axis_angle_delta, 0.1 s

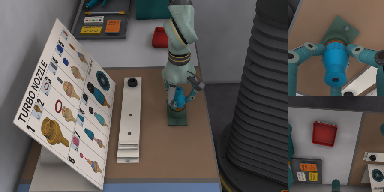R 446 81 1056, 0 0 -100, 0 100 0, 142, tips 0 -82 147, 71 41 147, -71 41 147. L 339 435 845, 0 0 -100, -1 100 0, 38, tips 0 27 146, 23 -14 146, -23 -13 146. Base. Camera 79 1107 1526, 36 -64 -68, -89 -46 -4

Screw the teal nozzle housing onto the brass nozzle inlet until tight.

right position: 0.0 0.0 0.0; rotation: 0.24 -0.97 0.02 0.1
left position: 0.0 0.0 0.0; rotation: 0.00 0.00 -1.00 33.7; gripper: 2.3; thumb: 0.0 -1.0 -0.3; index: -1.2 0.8 -0.5; middle: 1.3 0.6 -0.5
base: 0.0 0.0 0.0
